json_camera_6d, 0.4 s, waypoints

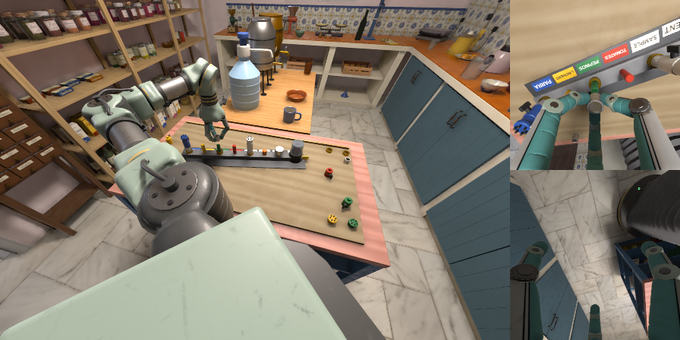R 512 375 70, 0 67 74, -48 -65 59, 142, tips 0 -82 147, 71 41 147, -71 41 147. L -161 -140 714, 0 67 74, 100 -6 6, 18, tips 0 17 146, 15 -8 147, -15 -9 146. Base. Head 61 48. Camera 571, 0 -67 -74
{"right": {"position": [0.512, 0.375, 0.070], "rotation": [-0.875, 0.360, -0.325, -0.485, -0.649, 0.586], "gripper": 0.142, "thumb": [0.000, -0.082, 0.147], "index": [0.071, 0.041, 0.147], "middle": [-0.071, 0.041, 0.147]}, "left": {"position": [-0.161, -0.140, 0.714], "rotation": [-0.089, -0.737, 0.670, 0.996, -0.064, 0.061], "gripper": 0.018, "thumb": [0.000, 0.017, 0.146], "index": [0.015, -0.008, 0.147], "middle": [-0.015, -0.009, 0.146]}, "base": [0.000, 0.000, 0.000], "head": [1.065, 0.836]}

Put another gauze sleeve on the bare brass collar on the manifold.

{"right": {"position": [0.511, 0.375, 0.069], "rotation": [-0.875, 0.360, -0.324, -0.485, -0.650, 0.586], "gripper": 0.142, "thumb": [0.000, -0.082, 0.147], "index": [0.071, 0.041, 0.147], "middle": [-0.071, 0.041, 0.147]}, "left": {"position": [-0.161, -0.124, 0.732], "rotation": [-0.089, -0.738, 0.669, 0.996, -0.064, 0.062], "gripper": 0.003, "thumb": [0.000, 0.008, 0.142], "index": [0.005, -0.002, 0.142], "middle": [-0.005, -0.002, 0.141]}, "base": [0.000, 0.000, 0.000], "head": [1.064, 0.836]}
